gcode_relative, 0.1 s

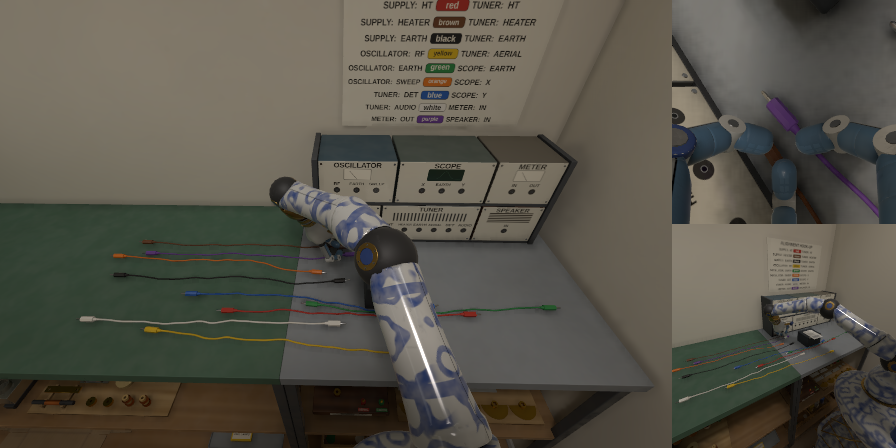R 648 148 28, 15 -53 -84, -22 81 -55, 19, tips 0 -17 133, 15 9 133, -15 9 133. Base. Head 1 39. Camera 26 153 620, 78 2 -63, 2 -100 0

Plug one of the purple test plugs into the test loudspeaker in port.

G91 G1 X-0.2 Y-2.5 Z-3.1 A0.0 B0.0 C0.5 S19.1
